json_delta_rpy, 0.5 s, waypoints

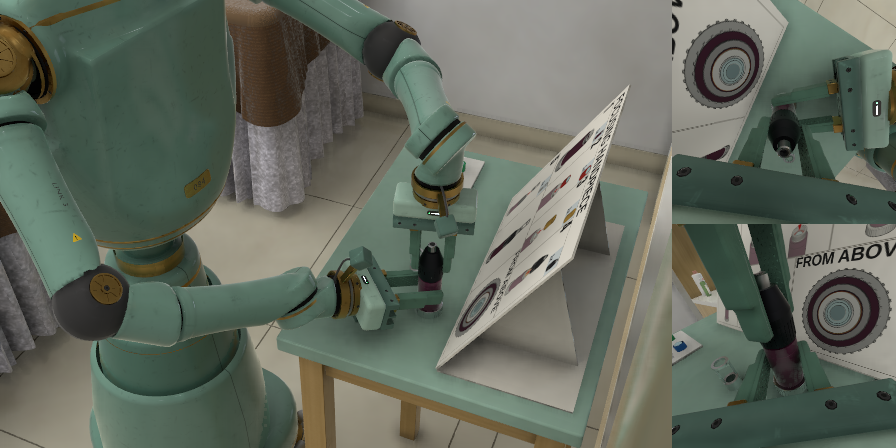R 536 56 46, 61 76 -21, 78 -63 0, 34. L 537 58 99, 0 -1 -100, -92 -39 0, 34. Base. Camera 939 -768 922, -44 64 -64, 83 55 -2

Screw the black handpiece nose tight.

{"right": {"position": {"x": -0.8, "y": 0.2, "z": -0.6}, "rotation": {"roll": 0.0, "pitch": 0.0, "yaw": 0.1}, "grip": 0.22}, "left": {"position": {"x": 0.6, "y": -0.2, "z": 0.5}, "rotation": {"roll": 0.1, "pitch": 0.1, "yaw": -1.5}, "grip": 0.43}}
